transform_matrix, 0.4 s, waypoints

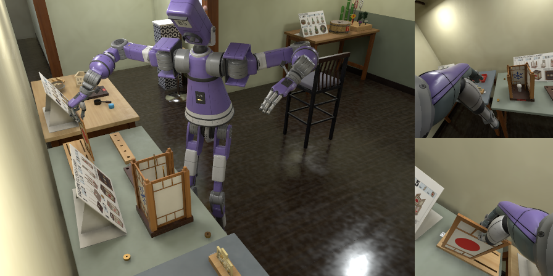R 335 -557 299, 0 0 -100, 75 -66 0, 2, tips 15 38 124, 24 54 126, 6 55 125, -10 42 56. L 288 400 490, 17 -38 -91, -95 20 -26, 96, tips 15 12 123, 21 -106 124, 4 -106 125, -13 -107 122. Base. Camera 1566 616 1095, -80 -31 -51, -35 94 -2
right matrix: 0.658 0.753 0.004 0.335 0.753 -0.658 0.001 -0.557 0.003 0.003 -1.000 0.299; gripper: 0.002; thumb: 0.015 0.038 0.124; index: 0.024 0.054 0.126; middle: 0.006 0.055 0.125; ring: -0.010 0.042 0.056
left matrix: -0.278 -0.946 0.168 0.288 -0.902 0.197 -0.383 0.400 0.329 -0.258 -0.908 0.490; gripper: 0.096; thumb: 0.015 0.012 0.123; index: 0.021 -0.106 0.124; middle: 0.004 -0.106 0.125; ring: -0.013 -0.107 0.122
base: 0.000 0.000 0.000

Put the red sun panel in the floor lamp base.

right matrix: 0.658 0.753 0.003 0.334 0.753 -0.658 0.002 -0.557 0.003 0.001 -1.000 0.327; gripper: 0.000; thumb: 0.016 0.048 0.121; index: 0.023 0.048 0.124; middle: 0.006 0.051 0.123; ring: -0.010 0.042 0.057
left matrix: -0.278 -0.946 0.168 0.288 -0.902 0.197 -0.383 0.401 0.329 -0.258 -0.908 0.490
